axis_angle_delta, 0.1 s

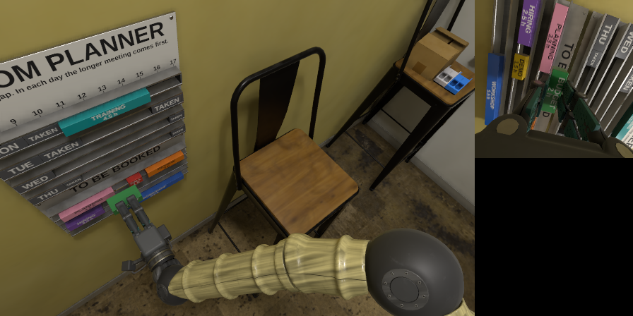R 919 182 907, 95 33 -1, 1 0 100, 25. Base. Camera 574 82 1633, 48 -26 -84, -32 -94 11

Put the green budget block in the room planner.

position: 1.2 -3.1 4.7; rotation: 0.08 -0.99 -0.11 0.1; gripper: 0.0
base: 0.0 0.0 0.0
